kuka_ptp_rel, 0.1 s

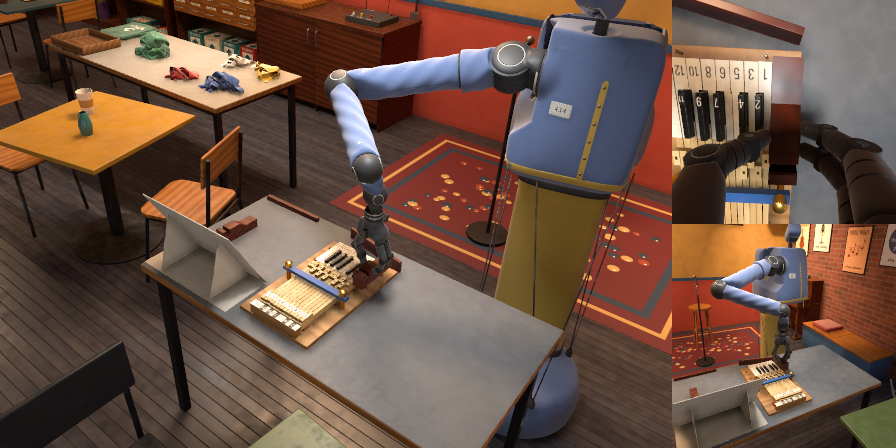R joints 52 73 -71 116 -78 -18 52, 545 -494 119, 0 0 -100, 23 97 0, 34, tips 0 -28 176, 15 28 178, -15 29 178. Torso joints 861. Base. Camera 1999 87 1293, -75 -37 -55, -45 89 2

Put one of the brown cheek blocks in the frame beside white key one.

PTP_REL {A1 0.32, A2 -0.17, A3 -1.14, A4 -0.43, A5 0.87, A6 -0.26, A7 -0.32}
GRIP(19.3)
